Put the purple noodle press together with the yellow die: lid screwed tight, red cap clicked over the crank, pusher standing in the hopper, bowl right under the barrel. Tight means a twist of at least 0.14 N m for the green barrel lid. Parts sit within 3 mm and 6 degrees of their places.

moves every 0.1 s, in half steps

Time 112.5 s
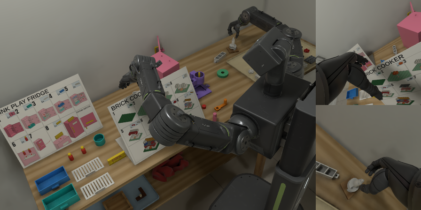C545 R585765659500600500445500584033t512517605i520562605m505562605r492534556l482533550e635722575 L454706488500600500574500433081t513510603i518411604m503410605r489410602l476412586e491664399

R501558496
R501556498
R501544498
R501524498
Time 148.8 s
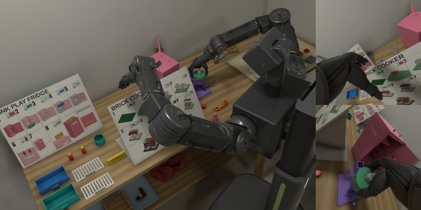C545 R526759568503600500403503522058t512505605i520575605m506575605r491534551l482534546e620696576 L454706488500600500574500433081t513510603i518411604m503410605r489410602l476412586e491664399

R501498498503626503500m500491500r500500498l500500498
R501498498503626503500e422474492
R501498498503614503500t501509500i499493500m500494500e414468487
R501498498503584503500t500502500i500498500m500499500r500500501l500500501
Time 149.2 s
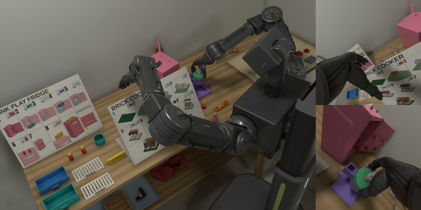C545 R526759568501600499438501579058t512504605i520575605m506575605r492534550l482533545e610692575 L454706488500600500574500433081t513510603i518411604m503410605r489410602l476412586e491664399

R501498498504538501500t500499500i500501500m500501500
R503498499502476501500t500499500i500502500m500502500
R503498499500426500500t500499500i500503500m500502499e555512507
R504500501500394500500t500498500i500503500m500503499
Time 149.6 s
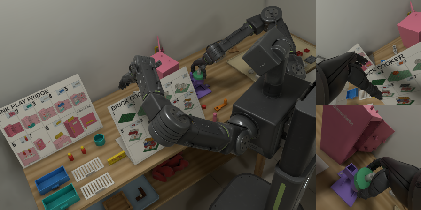C545 R526759568501600500434501575062t512502605i520577605m506577605r492534551l482533546e610691575 L454706488500600500574500433081t513510603i518411604m503410605r489410602l476412586e491664399

R502498501500382500500t500494500i500507500m500506500r500500501l500500501e575530509
R502498501499378502500i500505500r500500502l501499502
R502496501499378504500l501499503
R499496502499378504500r500500502
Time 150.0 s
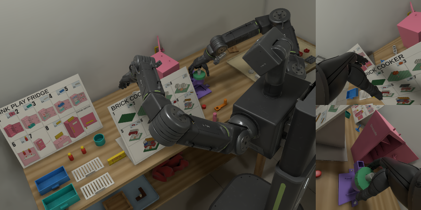C545 R526759568503600500400503508074t512496605i520583605m506583605r492534553l482532548e620696576 L454706488500600500574500433081t513510603i518411604m503410605r489410602l476412586e491664399

R499496502498378506500r500500502
R497496501498376506500l500500501
R498496499496376505500r500500502
R499496497497376503500r500500501e426536506
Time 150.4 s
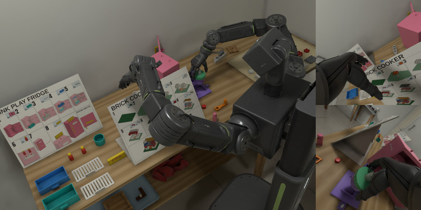C545 R526759569502600501419502442074t512496605i520583605m506583605r492534555l482532550e617704578 L454706488500600500574500433081t513510603i518411604m503410605r489410602l476412586e491664399

R499496496497386503500
R499496496497418503500
R499496496497450501500e455502497
hold
